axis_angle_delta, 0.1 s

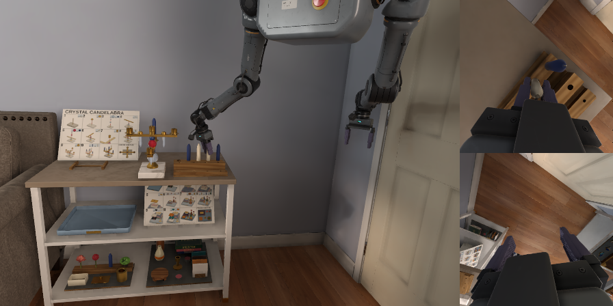R 533 -34 948, 0 0 -100, 0 -100 0, 94. L 242 658 823, 34 -6 -94, -18 -98 -1, 26. Base. Camera -938 -453 1225, 75 61 -24, 64 -77 5

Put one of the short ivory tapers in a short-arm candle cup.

right position: 0.0 0.0 0.0
left position: 0.0 0.0 0.0; gripper: 0.9
base: 0.0 0.0 0.0
